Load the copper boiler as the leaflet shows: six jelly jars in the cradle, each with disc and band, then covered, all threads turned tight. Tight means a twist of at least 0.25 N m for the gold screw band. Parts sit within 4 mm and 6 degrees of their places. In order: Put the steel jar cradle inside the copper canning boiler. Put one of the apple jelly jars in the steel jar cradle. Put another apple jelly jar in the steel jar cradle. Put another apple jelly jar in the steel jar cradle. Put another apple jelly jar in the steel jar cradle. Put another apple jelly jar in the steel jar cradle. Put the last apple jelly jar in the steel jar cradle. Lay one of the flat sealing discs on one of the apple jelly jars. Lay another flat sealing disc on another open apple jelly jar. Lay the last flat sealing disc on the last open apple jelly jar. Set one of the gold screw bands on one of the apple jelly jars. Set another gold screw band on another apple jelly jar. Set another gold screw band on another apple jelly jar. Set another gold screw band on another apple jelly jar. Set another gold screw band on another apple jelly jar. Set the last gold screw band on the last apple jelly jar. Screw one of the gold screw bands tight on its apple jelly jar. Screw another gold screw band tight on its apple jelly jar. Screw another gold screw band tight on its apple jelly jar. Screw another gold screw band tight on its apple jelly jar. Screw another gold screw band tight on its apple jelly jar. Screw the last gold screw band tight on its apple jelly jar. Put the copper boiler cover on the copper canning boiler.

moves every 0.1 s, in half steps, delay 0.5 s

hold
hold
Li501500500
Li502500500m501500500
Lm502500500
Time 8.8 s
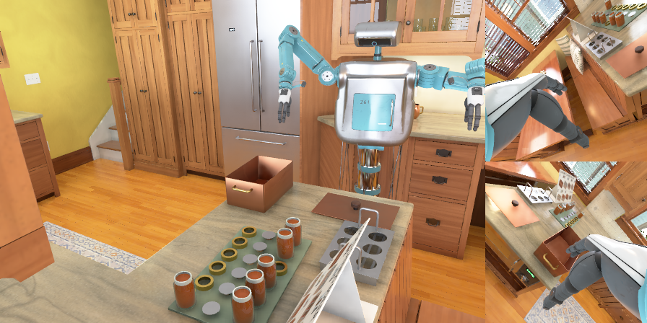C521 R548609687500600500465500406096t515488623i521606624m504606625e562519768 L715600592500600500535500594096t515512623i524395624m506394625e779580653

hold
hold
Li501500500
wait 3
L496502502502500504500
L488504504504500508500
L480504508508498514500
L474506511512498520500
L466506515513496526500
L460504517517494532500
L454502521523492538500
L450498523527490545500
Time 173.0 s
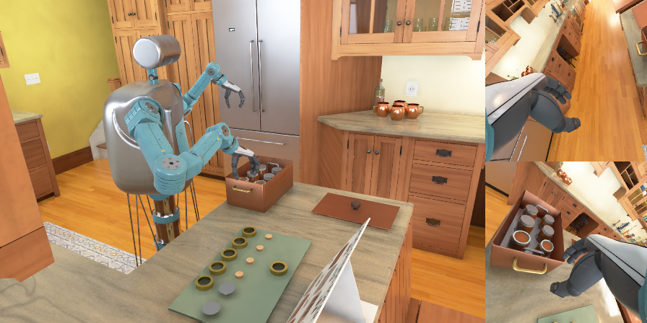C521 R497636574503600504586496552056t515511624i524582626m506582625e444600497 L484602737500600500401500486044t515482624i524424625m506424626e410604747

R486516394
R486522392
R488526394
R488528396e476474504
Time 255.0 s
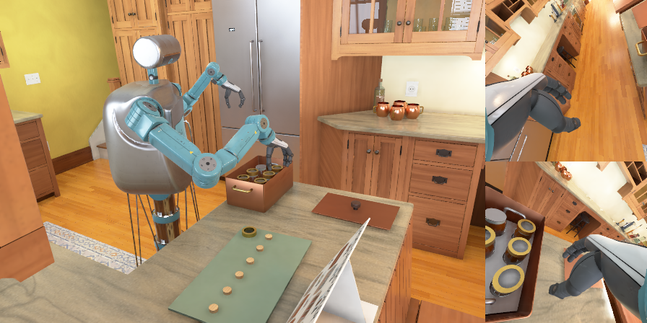C521 R530635589500600501586500552064t515508625i524586626m507586625e466610523 L484602737500600500401500486044t515482624i524424625m506424626e410604747

R443558427498500500500
R443558429
R443558429
R445556433
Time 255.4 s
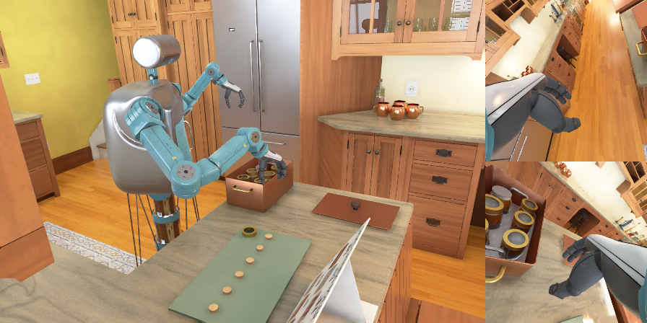C521 R520643567500600501586499552064t515508625i524586626m507586625e446610504 L484602737500600500401500486044t515482624i524424625m506424626e410604747

R453548441
R465536455
R479522472
R492510488
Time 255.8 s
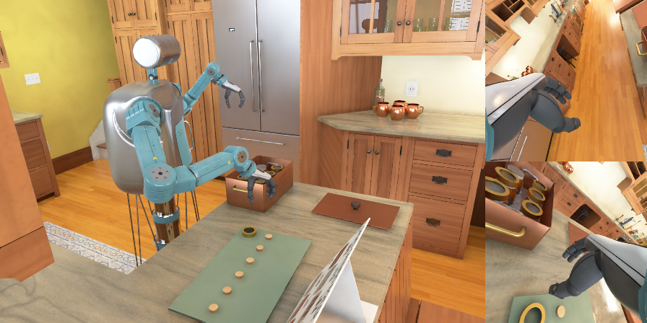C521 R510653554500600500586500552064t515508625i524586626m507586625e433606495 L484602737500600500401500486044t515482624i524424625m506424626e410604747

hold
hold
hold
R500518500
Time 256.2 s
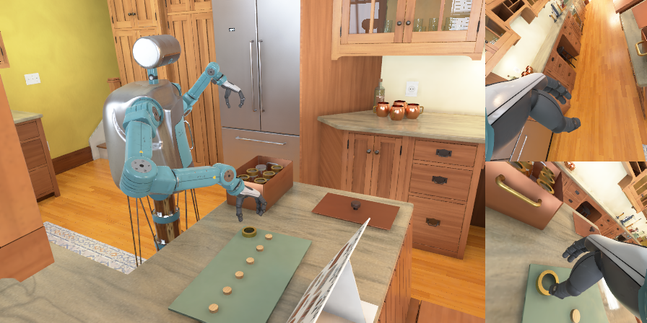C521 R500663542500600500586500552064t515508625i524586626m507586625e422597488 L484602737500600500401500485044t515482624i524424625m506424626e410604747

R500536500
R500546500500502500500
R500544500
R502538500
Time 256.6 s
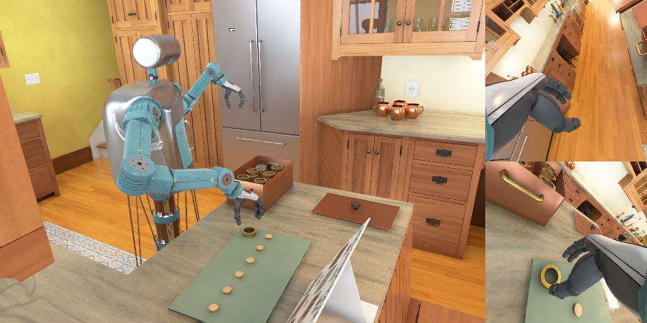C521 R499664540500600500586500552064t515508625i524586626m507586625e422596488 L484602737500600500401500485044t515482624i524424625m506424626e410604747

R502532500
R500520500
hold
hold
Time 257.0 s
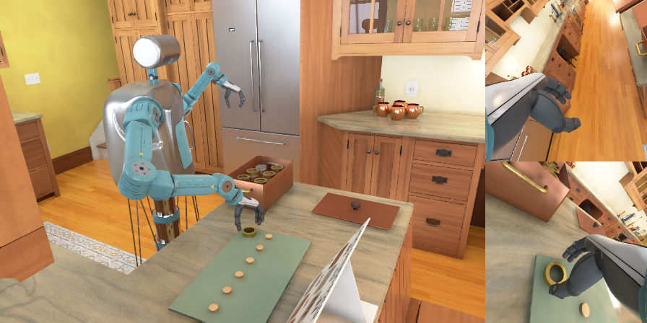C521 R499672540500600500586500551064t515508625i524586626m507586625e422599489 L484602737500600500401500485044t515482624i524424625m506424626e410604747

Rt500503500i500498500m500497500
Rt500505500i500496500m500495500
Ri500496500
Rt500504500i500496500m500495500
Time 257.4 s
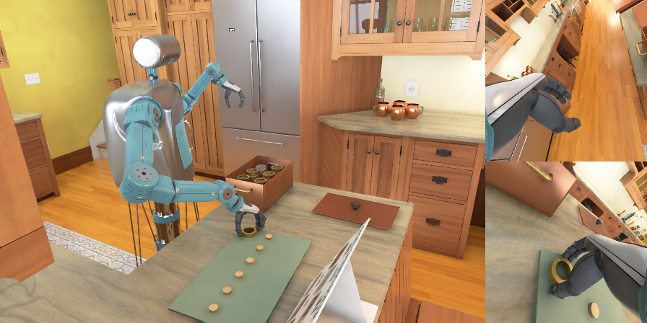C521 R499677540500600500586500551064t515508625i524586626m507586625e422603491 L484602737500600500401500485044t515482624i524424625m506424626e410604747

Rt500504500i500495500m500495500
Ri500495500m500495500
Rt500499500i500495500m500499500
Ri500499500
Rt500506500i500498500m500498500
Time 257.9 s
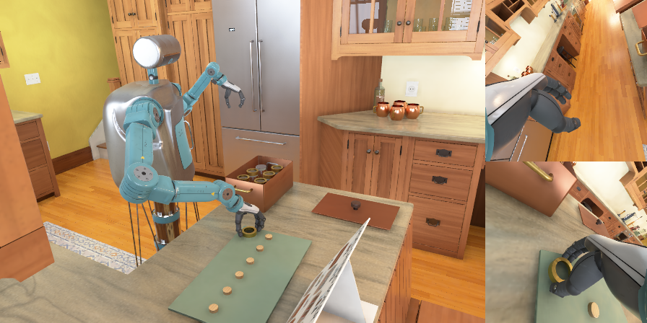C521 R499677540500600500586500551056t515512625i524582626m507582625e422603491 L484602737500600500401500485044t515482624i524424625m506424626e410604747

Rt501512499i500497499m500495499
Rt501515498i499495499m500494499
Ri499494499
Rt500514498i499492499m500492498
Rt500513498
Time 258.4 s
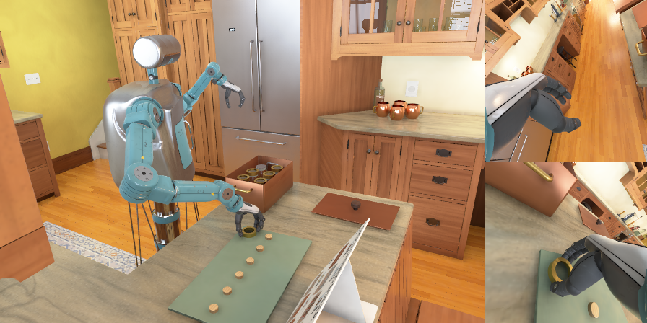C521 R499677540500600500586500551051t515512625i524578626m507579625e422603491 L484602737500600500401500485044t515482624i524424625m506424626e410604747

hold
hold
R500474500
R500444502
R502416510500496500500
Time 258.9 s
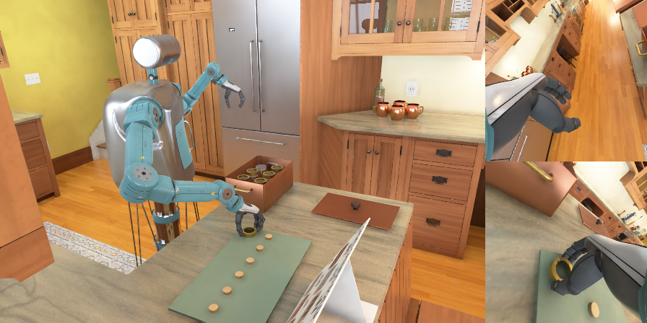C521 R499677540500600500586500551048t515515624i524578625m507578625e422603491 L484602737500600500401500485044t515482624i524424625m506424626e410604747

R504402522500492500500
R507400540500486500500
R509408558500482500500
R510422578500476502500
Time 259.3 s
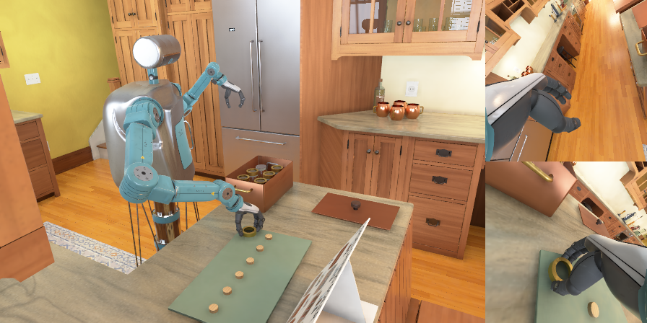C521 R499673540500600500586500551048t515514624i524578625m507578625e422600489 L484602737500600500401500485044t515482624i524424625m506424626e410604747

R512438592500472502500
R514454602500468500500e577548545
R516468608502466500500e583544556
R516478612502466500500
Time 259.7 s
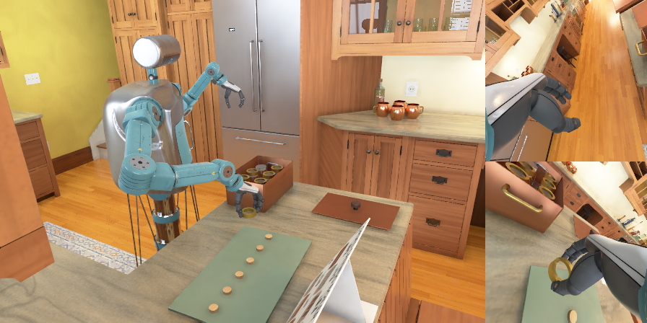C521 R500656544500600500583500556048t515514624i524577625m507578625e423595488 L484602737500600500401500485044t515482624i524424625m506424626e410604747

R516482612502466500500
R514488612500466500500
R516492612500466500500
R516498612500466498500
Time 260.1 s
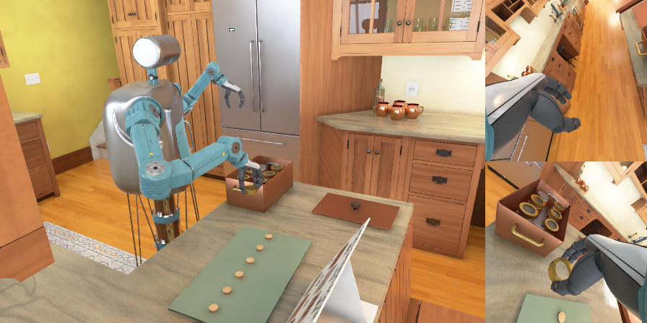C521 R503642566500600499568500573048t515514624i524577625m507578625e441605497 L484602737500600500401500485044t515482624i524424625m506424626e410604747

R516502612502466498500
R514506612502466500500
R514510612502466500500t502514498
R516514612500466498500
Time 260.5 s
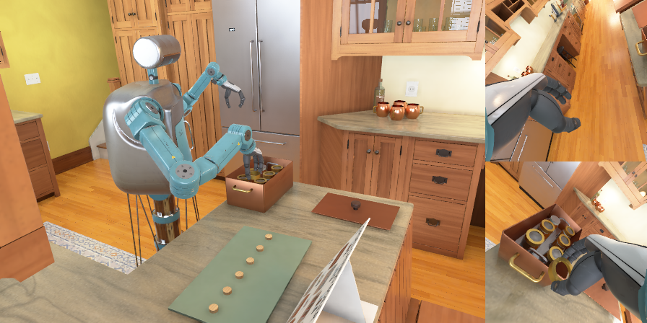C521 R506639586500600500551500586048t515514624i524577625m507578625e454610510 L484602737500600500401500485044t515482624i524424625m506424626e410604747

R516516610500466498500
R514516608502468498500
R512516602502470500500
R510512582502476500500
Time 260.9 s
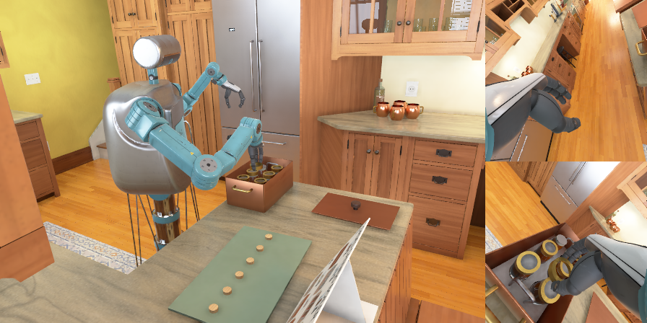C521 R509639610500600500528500596048t515514624i524577625m507578625e468612529 L484602737500600500401500485044t515482624i524424625m506424626e410604747

R507510556500482498500
R505506528
hold
hold
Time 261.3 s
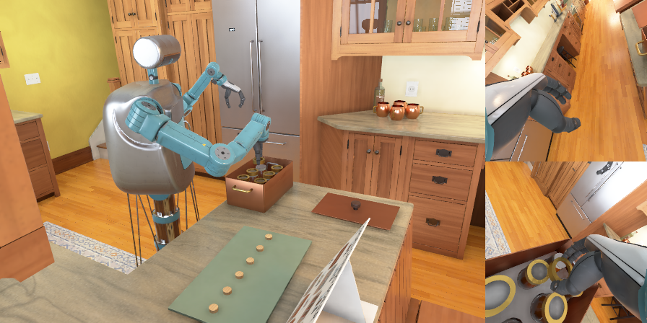C521 R513643636500600500500500600048t516514624i524577625m507578625e477608557 L484602737500600500401500485044t515482624i524424625m506424626e410604747

hold
R500500500
R500508502496500500500
R502522504488500500500e508480514
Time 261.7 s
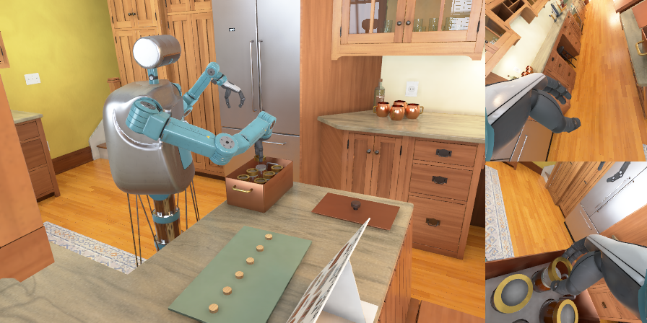C521 R514644646500600500489500599048t516514624i524577625m507578625e478606566 L484602737500600500401500485044t515482624i524424625m506424626e410604747

R502530506484500500500e512472520
R502530506482500500500e507476526
R502528504486500498500e504486522
R502522502t500514498e502492510
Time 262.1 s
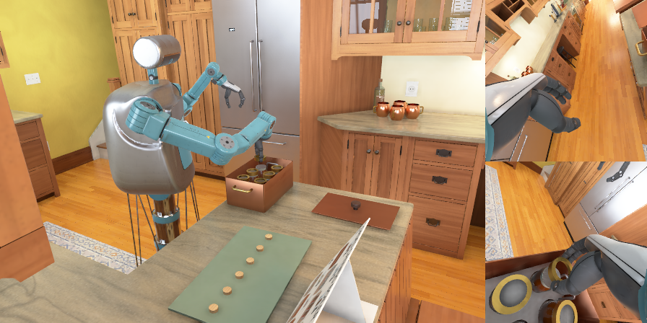C521 R514645646500600500490500599048t516514624i524577625m507578625e478606566 L484602737500600500401500485044t515482624i524424625m506424626e410604747

R500514498e502496498
R500506494e504496492
R500504492508500502500e504500480
R502504492518500502500e501510468
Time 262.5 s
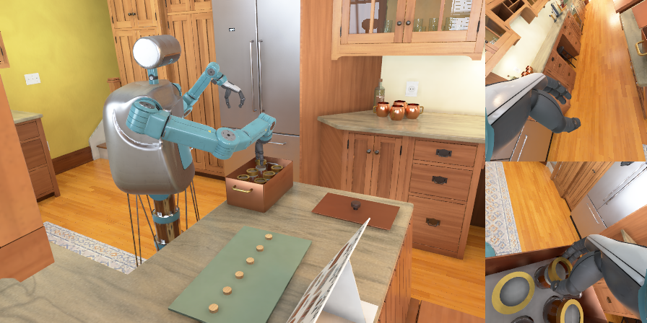C521 R515651647500599488490512599048t516514624i524577625m507578625e479602570 L484602737500600500401500485044t515482624i524424625m506424626e410604747

R502506494522500502500
R500508496516500502500
R500508500508500502500
hold
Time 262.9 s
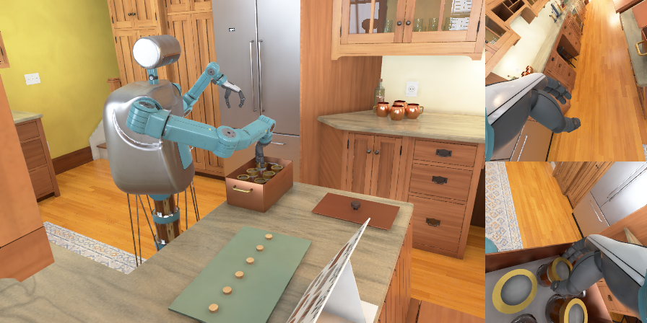C521 R515653646501599487490513599048t516514624i524577625m507578625e480601571 L484602737500600500401500485044t515482624i524424625m506424626e410604747

hold
hold
Rt500507500i500497500m500497500
Rt500499500i500499500m500499500
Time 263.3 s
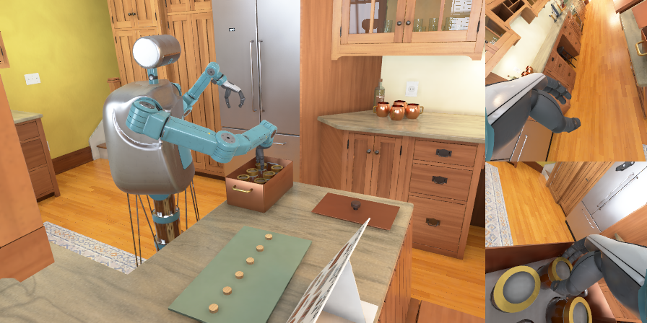C521 R515655646500600500490500599048t516515624i524578625m507578625e479603565 L484602737500600500401500485044t515482624i524424625m506424626e410604747

Ri500501500m500501500
Rt500499500i500502500m500502500
Rt500499500i500502500m500502500
Rt500497500i500503500m500503500
Rt500497500i500503500m500503500
Ri500503500
Rm500502500
hold
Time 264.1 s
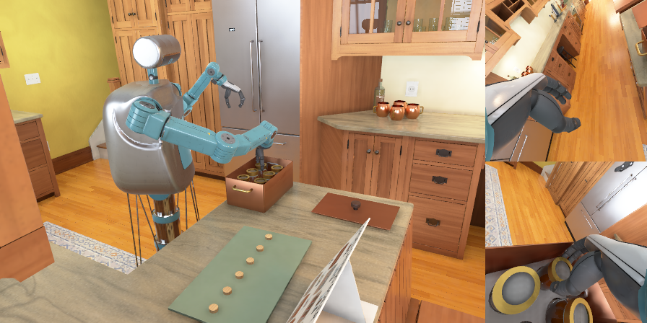C521 R515655646499600500490500599055t516511624i524581625m507581625e479604565 L484602737500600500401500485044t515482624i524424625m506424626e410604747

R500488500
R500468500
R500448500
R500432500
R502432500
R500446500i499500500
R498466500
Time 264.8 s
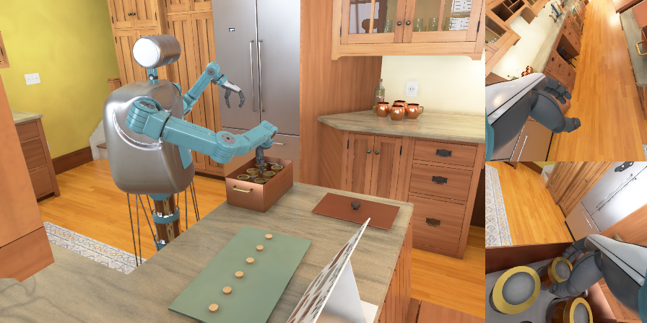C521 R515654646499600500489500599059t516509624i524583625m507583625e479604565 L484602737500600500401500485044t515482624i524424625m506424626e410604747

hold
hold
hold
R500500500
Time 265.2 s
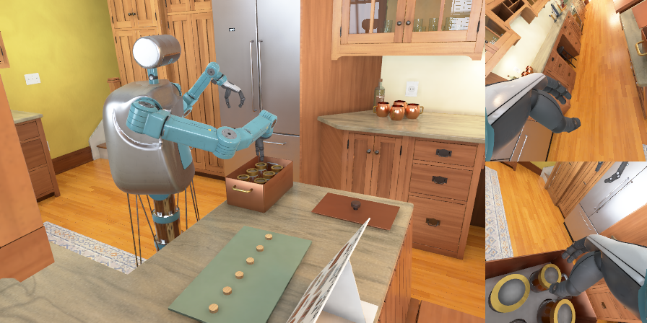C521 R515641646499600500490500599059t516509624i524583625m507584625e482599564 L484602737500600500401500485044t515482624i524424625m506424626e410604747

hold
B500503498
B501509494
B502516489
B503522484
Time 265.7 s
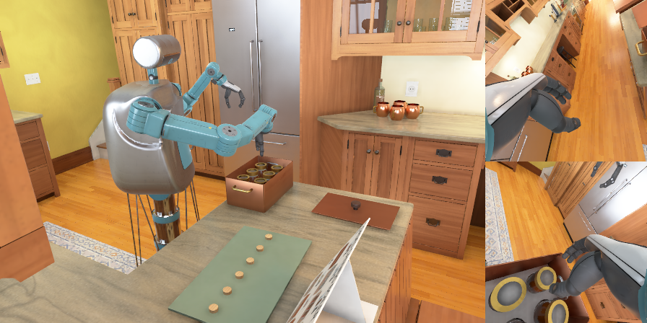C521 R515637646499600500490500599059t516509624i523583625m507584625e482597563 L484602737500600500401500485044t515482624i524424625m506424626e410604747

B504528480
B505534477
B506539473
B507544469
B507549465
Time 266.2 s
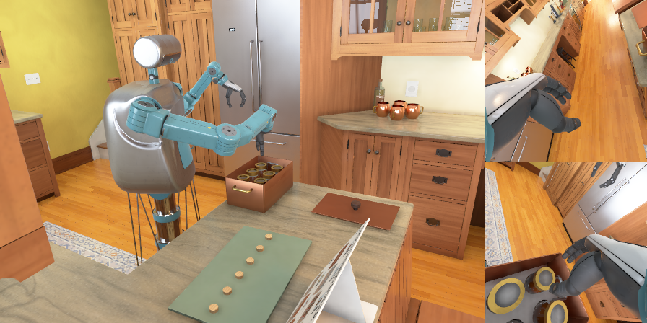C521 R516637648499600500492500600059t516509624i523583625m507584625e481597567 L488602740500600500401500488044t515482624i524424625m506424626e415604753

B508554462
B509558459
B510561457
B511564454
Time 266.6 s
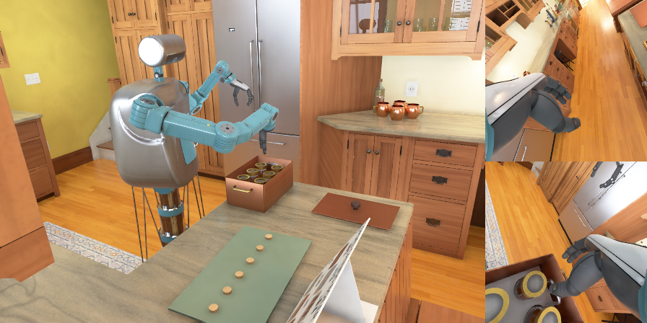C521 R520637654499600500498500600059t516509624i523583625m507584625e480597574 L497602747500600500400500494044t515482624i524424625m506424626e424604764

B511566453
B512568451
B512570450
B512571450
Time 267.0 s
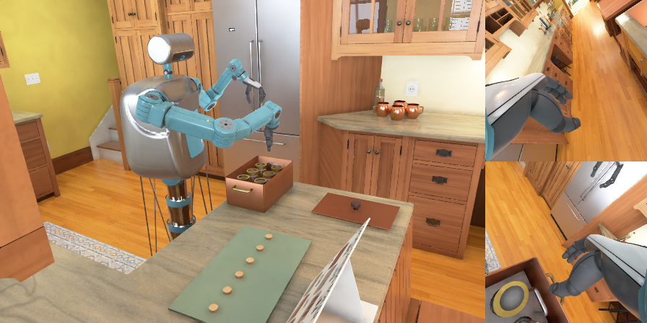C521 R528637665499600500511500599059t516509624i523583625m507584625e478597593 L518602760500600500400500507044t515482624i524424625m506424626e452603789

B512572450
B512571450
B512570450
B512569451
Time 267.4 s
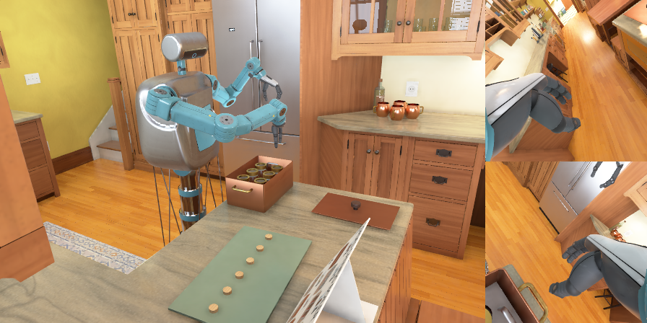C521 R538637674499600500524500597059t516509624i523583625m507584625e479597607 L540602770500600500402500520044t515482624i524424625m506424626e474603805

B511567452
B510564454
B510562456
B510558459
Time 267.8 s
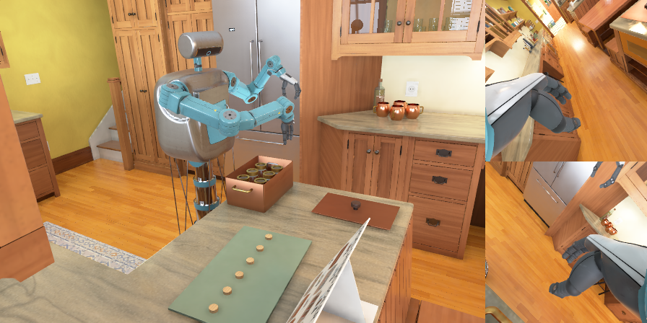C521 R551637684499600500539500592059t516509624i523583625m507584625e483597627 L568602778500600500406500535044t515482624i524424625m506424626e508603823

B509554462
B507550465
B506545468
B506540472
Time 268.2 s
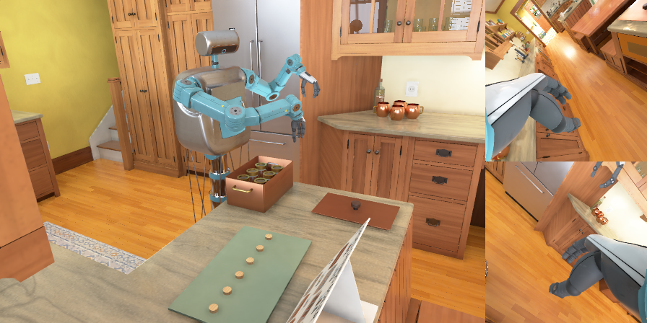C521 R565637691499600501552500586059t516509624i523583625m507584625e489597644 L596602782500600500412500548044t515482624i524424625m506424626e543603835

B505534476
B504529479
B503523484
B502516488
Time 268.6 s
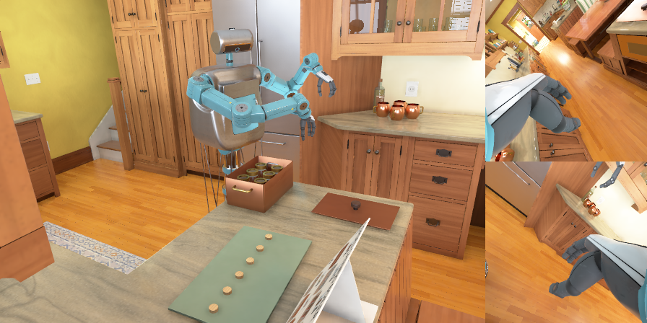C521 R577637695499600501562500579059t516509624i523583625m507584625e496597658 L619602782500600500419500558044t515482624i524424625m506424626e572603841

B501510493
B501505497
B504504500
B509508500
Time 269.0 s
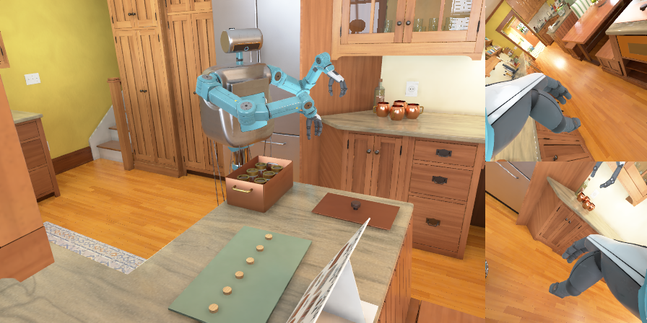C521 R585637697499600501568500574059t516509624i523583625m507584625e501597666 L633603780500600500424500564044t515482624i524424625m506424626e591604842

B516515500
B523522500
B529528500
B534534500
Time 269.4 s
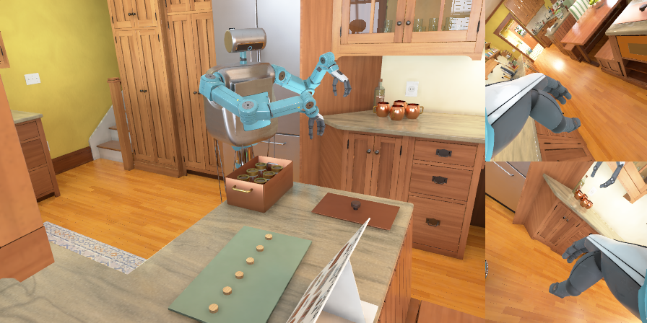C521 R588637697500600501569500572059t516509624i523583625m507584625e503597669 L638602779500600500425500566044t515482624i524424625m506424626e597604843

B538538500
B542541500
B545544500
B547546500
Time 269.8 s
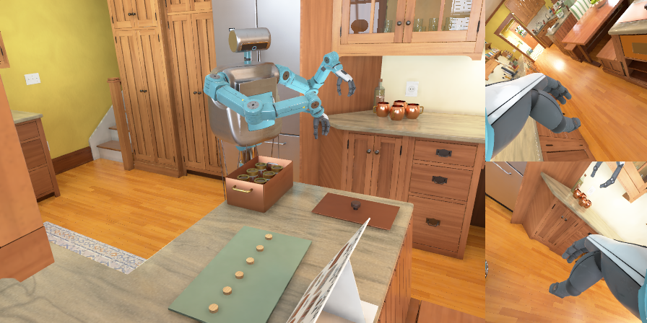C521 R596637696500600501569500572059t516509624i523583625m507584625e512597668 L646602778500600500425500566044t515482624i524424625m506424626e606604842

B548547500
B549548500
B549547500
B547546500
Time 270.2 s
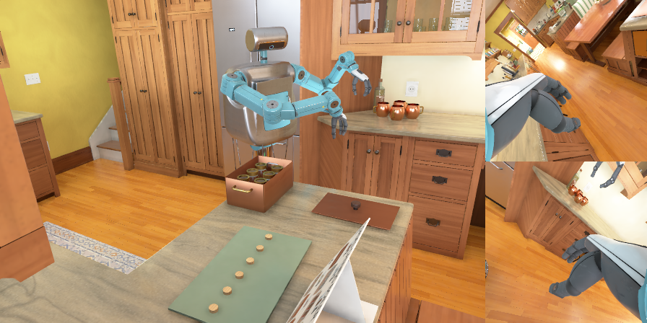C521 R619637694500600501569500572059t516509624i523583625m507584625e535597666 L669602776500600500425500566044t515482624i524424625m506424626e629604839

B544543500
B541540500
B538536500
B533532500
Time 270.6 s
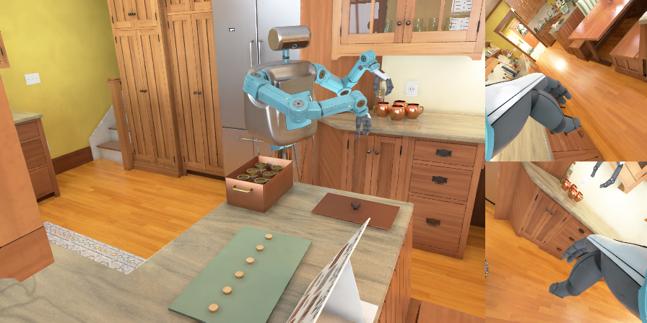C521 R649637691500600501569500572059t516509624i523583625m507584625e564597663 L699602773500600500425500566044t515482624i524424625m506424626e658604837

B527527500
B521521500
B515515500
B509508500
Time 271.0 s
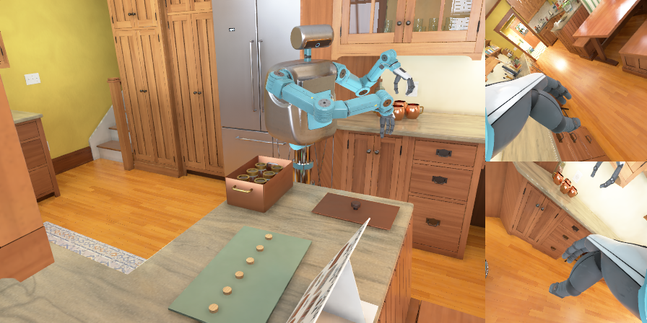C521 R676637688499600501569500572059t516509624i523583625m507584625e592597660 L726602771500600500425500566044t515482624i524424625m506424626e686604834

hold
hold
hold
hold
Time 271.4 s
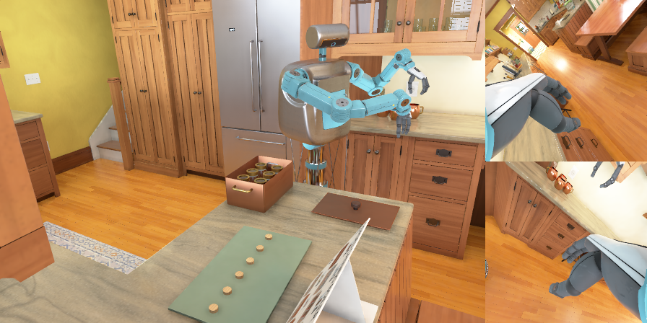C521 R694637687499600501569500572059t516509624i523583625m507584625e609597658 L744603769500600500425500566044t515482624i524424625m506424626e703604832

hold
hold
hold
R474498495t499502500i500498500m500499500
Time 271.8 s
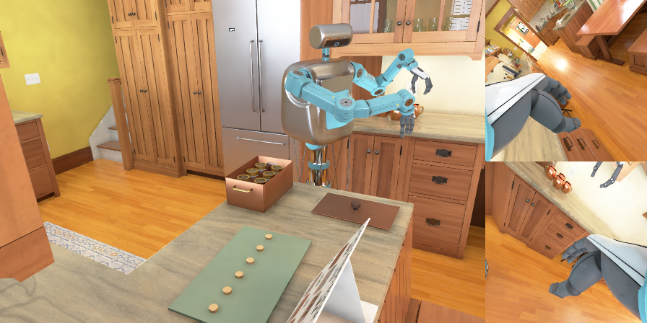C521 R696637686499600501569500572059t516509624i523583625m507584625e612597658 L746602768500600500425500566044t515482624i524424625m506424626e706604832

R448496489500498500500t499508500i500493500m500493500
R422494480t500512500i500488500m500488500
R404492476500496500500t500501500i500499500m500499500
R394492476t500505500i500498500m500498500
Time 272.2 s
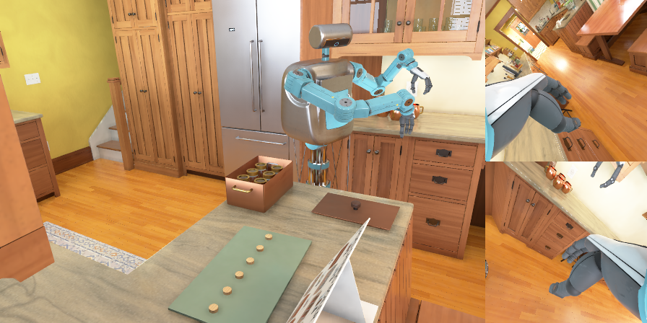C521 R697637686500600501569500572059t516509624i523583625m507584625e612597658 L746602768500600500425500566044t515482624i524424625m506424626e706604832

R392492476500496502500t500502500i500496500m500496500
R392494474502496502500t500504500i500495500m500495500
R392494474502496502500t500501500i500499500m499500500
R390494474500496502500t500507499i500498499m500498499e396492474
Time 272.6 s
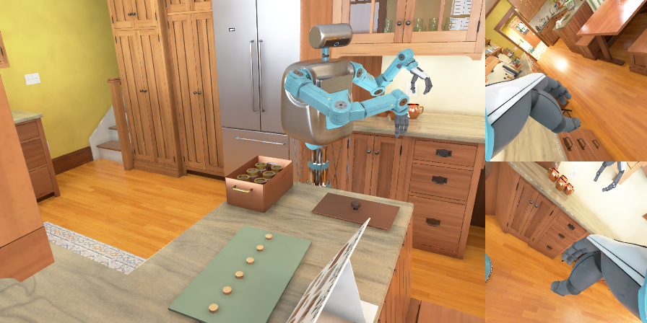C521 R687636684500600500569500573046t515516625i523577625m507577625e604599652 L747602768500600500425500566044t515482624i524424625m506424626e706604832

R390496476500496502500t500502500i500499500m500498500e392486480
R392496476t500503500i500498500m500498500
R392498474502496500500t501506499i500496500m500496500
R392498474t500499500i501500500m500500501
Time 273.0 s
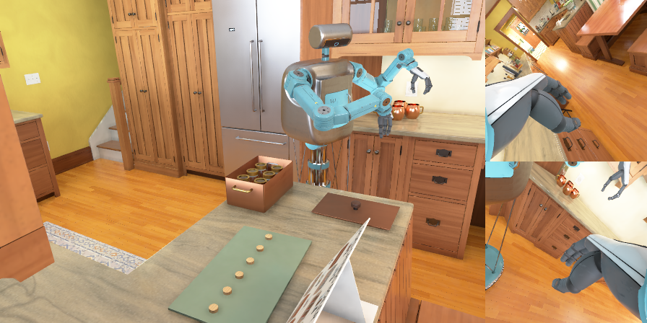C521 R665635679500600500567500574038t515519625i523572625m507573625e583602643 L746602768500600500425500566044t515482624i524424625m506424626e706604832

R392500474500496502500t500498500i500501500m500501500
R392500474500494502500
R392500474i500501500
R392502474500496502500
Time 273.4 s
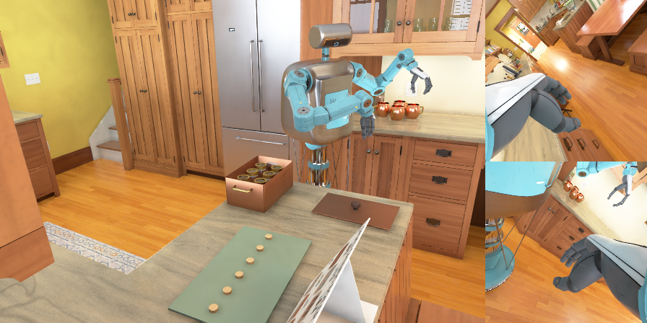C521 R642634674500600500565500576034t515523624i523571625m507571625e561600639 L746602768500600500425500566044t515482624i524424625m506424626e706604832

R392502476500496502500
R392504476
R392504474500496500500
R392504474
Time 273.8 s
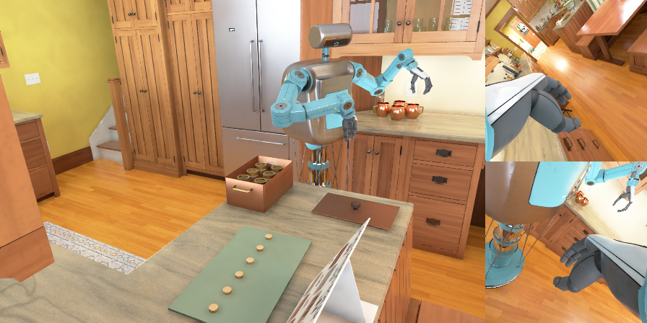C521 R619633669500600500563500578033t515523624i524571625m506571625e537594642 L746602768500600500425500566044t515482624i524424625m506424626e706604832

R394506474500496502500
R394508476e457430559
R392508474500496500500e467442557
R392508474500496500500
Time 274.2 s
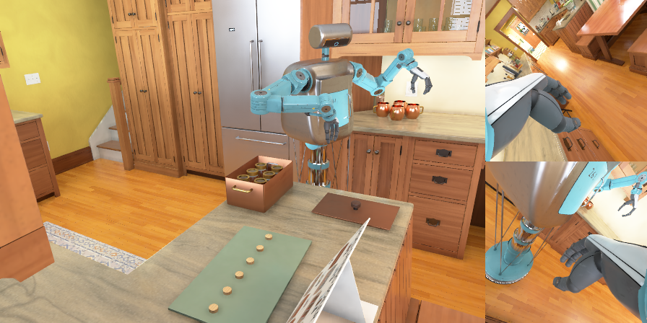C521 R597634664500600500561500579034t515523624i524571625m506572625e515579651 L746602768500600500425500566044t515482624i524424625m506424626e706604832

R392510476500496502500
R394510476500496502500
R392510476500496502500
R392512474500496500500
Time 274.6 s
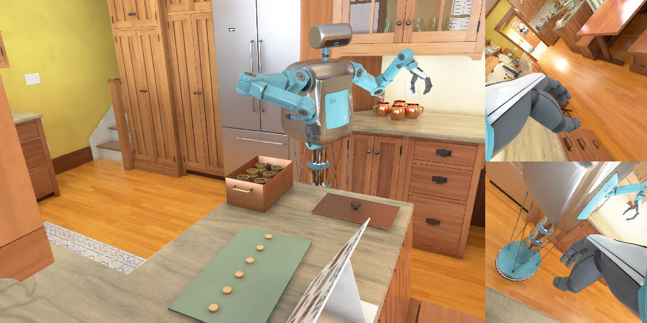C521 R574635659500600500559500581034t515523624i524571625m506572625e503561664 L746602768500600500425500566044t515482624i524424625m506424626e706604832

R394512474500496500500
R396514476500496502500
R404514478500496502500
R424510483498496502500
